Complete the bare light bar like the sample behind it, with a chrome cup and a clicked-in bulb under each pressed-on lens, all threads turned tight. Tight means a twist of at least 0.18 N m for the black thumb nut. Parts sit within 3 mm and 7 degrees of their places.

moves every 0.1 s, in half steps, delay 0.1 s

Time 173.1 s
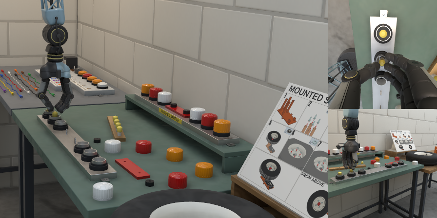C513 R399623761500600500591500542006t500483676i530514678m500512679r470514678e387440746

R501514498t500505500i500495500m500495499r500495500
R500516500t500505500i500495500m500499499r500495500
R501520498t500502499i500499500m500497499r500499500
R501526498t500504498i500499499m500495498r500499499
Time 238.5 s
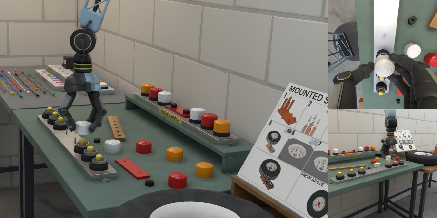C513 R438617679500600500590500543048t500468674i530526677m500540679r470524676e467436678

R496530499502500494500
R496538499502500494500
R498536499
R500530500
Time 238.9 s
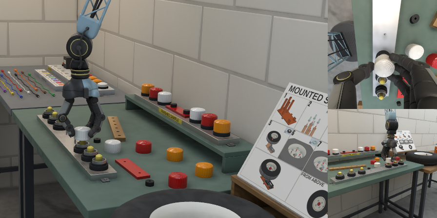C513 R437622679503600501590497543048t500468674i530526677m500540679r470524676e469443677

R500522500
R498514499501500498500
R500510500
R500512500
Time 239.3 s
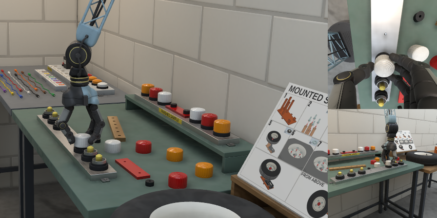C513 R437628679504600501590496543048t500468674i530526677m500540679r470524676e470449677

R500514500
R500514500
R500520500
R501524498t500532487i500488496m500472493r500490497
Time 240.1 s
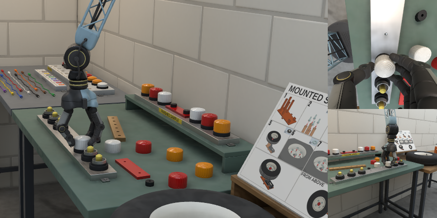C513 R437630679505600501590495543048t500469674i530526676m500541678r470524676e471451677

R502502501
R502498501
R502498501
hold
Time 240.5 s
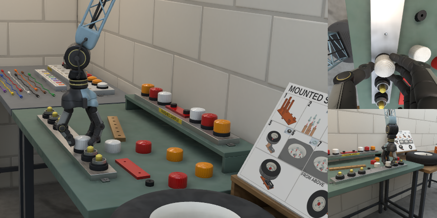C513 R437629679504600501590496543048t500469674i530526676m500540679r470524676e470451677

hold
Rt500516496i500493499m500485498r500495499
R502498501500502500500t500501500i500499500m500499500r500499500
Rt500499500i500501500m500501500r500501500
R500500500500502500500
R500500500500504500500t500500499i500501500m500501500r500501500
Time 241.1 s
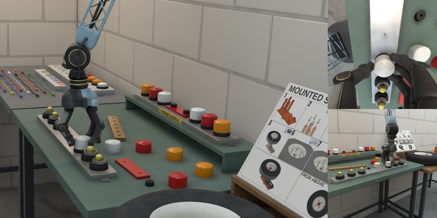C513 R437629679504600501591496542052t500467675i530527677m500542679r470525676e470450677

R500498500i500502500m500501500r500502500
R500490500t500496500i500506500m500505500r500506500
R500478500t500490501i500515501m500507500r500517501
R506460500t500485501i500516501m500508499r500518501
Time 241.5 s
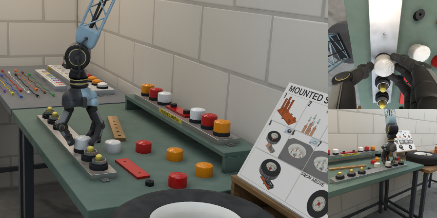C513 R437628679504600501591496541055t500465674i530530677m500543679r470527676e471450677

R516450501t500489501i500512501m500505499
R546454502499500502500t500494501m500501500
R578464505m500499500
R600478508499498502500m500498500
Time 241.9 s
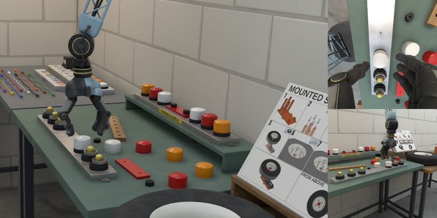C513 R444618679504600501591496541074t500453676i530545678m500550678r470544677e468435676

R606488508499498502500m500497500r500500501
R606494508499498502500m500497500
R608496509499498502500m500497500
R609498507m500497500
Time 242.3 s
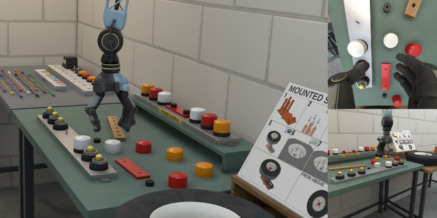C513 R464616681502600501591497542072t500452676i530545678m500548678r470545678e467431676

R609500507
R608502509499498502500
R606502508
R600504508
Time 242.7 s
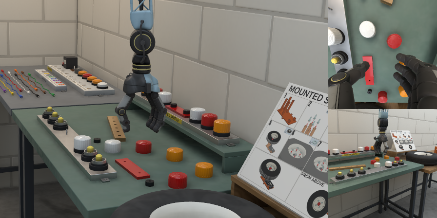C513 R488616683500600501590499543070t500452676i530545678m500545678r470545678e467433677

R592506506e503532511
R582508505498498499500e502536513
R567514506e507540504
R546522502e509538499
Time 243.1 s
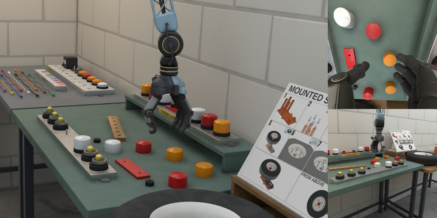C513 R510617685499600500590501544070t500452676i530545678m500545678r470545678e468442679

R527528500e508534496
R512526502e504528499
R502520501e502518501
Re503508499
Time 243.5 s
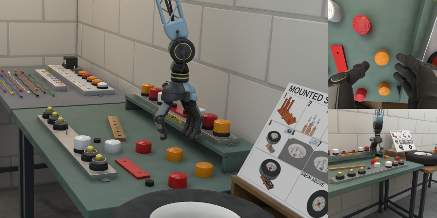C513 R516623685500600500590501544070t500452676i530545678m500545678r470545678e470449679

hold
hold
hold
R499500502
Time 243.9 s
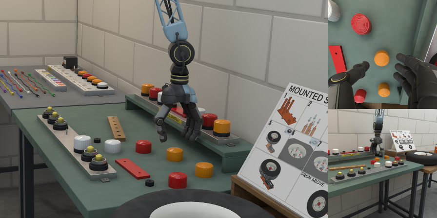C513 R516623685500600500590500544070t500452676i530545678m500545678r470545678e470449678

hold
hold
hold
R498508499
R497516497
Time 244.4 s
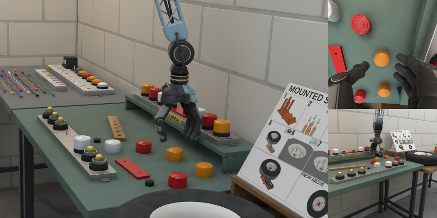C513 R516624685500600500590500544070t500452676i530545678m500545678r470545678e470449678

R495528496502502501500
R495536496
R497538497
R498536499
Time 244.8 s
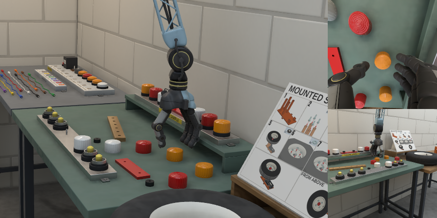C513 R515630684500600500590500543070t500452676i530545678m500545678r470545678e471455677

R500530500
R500524500
R500516500
R500510500
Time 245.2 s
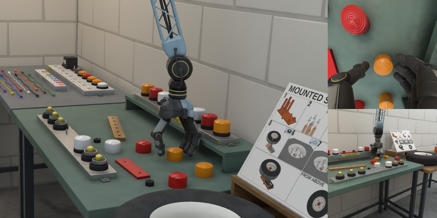C513 R515636684500600500590500543070t500452676i530545678m500545678r470545678e471460677

hold
hold
hold
Rt500504500i500497500m500496500r500496500
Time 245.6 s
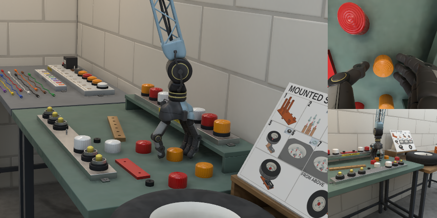C513 R515637684500600500590500543070t500452676i530545678m500545678r470545678e471461677

R500500500500502500500t500507500i500493500m500493500r500493500
Rt500510500i500490500m500490500r500490500
R500500500500502500500t500512500i500488500m500489500r500488500
R500500500500504500500t500512500i500488500m500488500r500488500
Rt500501500i500498500m500499500r500499500
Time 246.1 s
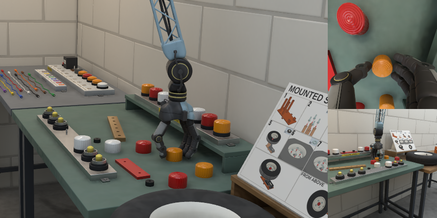C513 R515637684500600500591500541052t500461676i530534678m500536679r470534678e471462677

R500500500500502500500t500512497i500497499m500492498r500497499
R498500499500502500500t500525491i500492497m500484495r500491496
R498500499500504500500t500535486i500485495m500478493r500484494
R500498500t500531488i500488496m500476493r500487496
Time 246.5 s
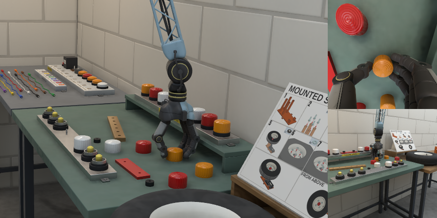C513 R515637684500600501592500539050t500467675i530527676m500540679r470526676e471461677

R500488500t500531488i500488496m500467491r500486496
R500476500t500530489i500488497
R497456503
R492440506i500490498
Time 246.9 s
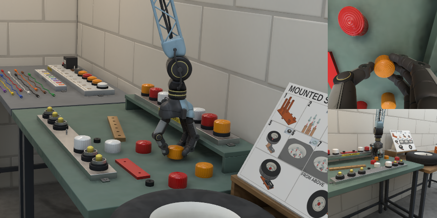C513 R515635684500600501592500538049t500468674i530525676m500540679r470525676e471459677

R480426517
R464420529
R446428544
R428446555
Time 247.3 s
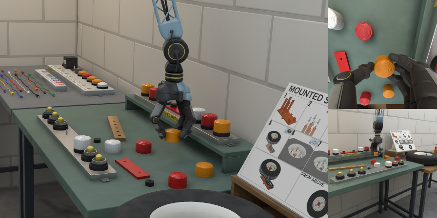C513 R510620688500600501592499539049t500468674i530524676m500540679r470525676e468443680

R420466563499498502500
R416482566
R414494567
R414498567
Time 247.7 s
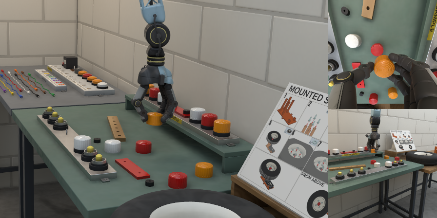C513 R491611702500600501592500539049t500468674i530524676m500540679r470525676e457431693

R414498567500498500500
R414500567
R414500567
R412500567
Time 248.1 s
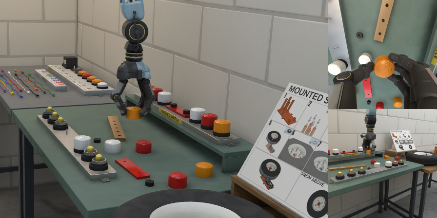C513 R472611717500600501592500540049t500468674i530524676m500540679r470525676e447429707

R414500567500498500500
R414500567
R414498567
R414498567
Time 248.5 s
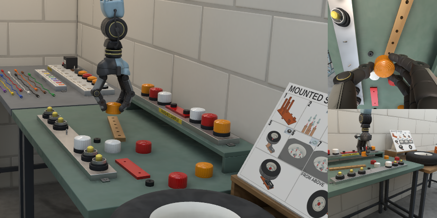C513 R453611732500600501591500541049t500468674i530524676m500540679r470525676e433428720

R414500567
R414500567500498500500
R414500567
R415500566e411502550
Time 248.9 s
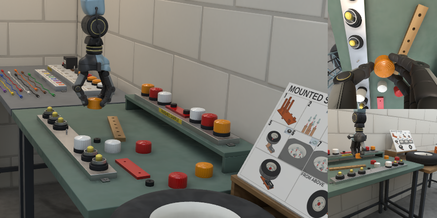C513 R434611746500600500591500541049t500468674i530524676m500540679r470525676e415429732

R415498566502498501500e408504547
R414498567e403502543
R414500567e404510539
R415500566e401510534
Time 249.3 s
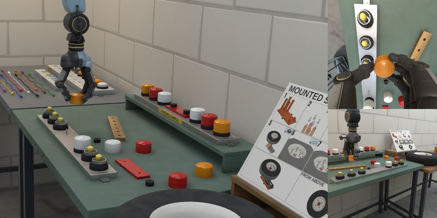C513 R417611759500600501591500542049t500468674i530524676m500540679r470525676e399429740

R417500564500498500500e401510530
R423502560e406514525
R433504553e421516519
R445506543e435516513
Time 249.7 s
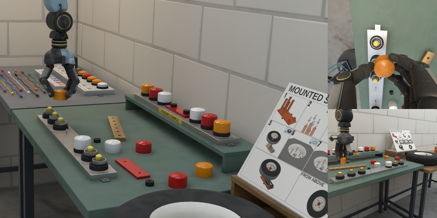C513 R399611773500600501590500543049t500468674i530524676m500540679r470525676e377432746

R461512532e457518510
R474520517
R489522509
R499518504
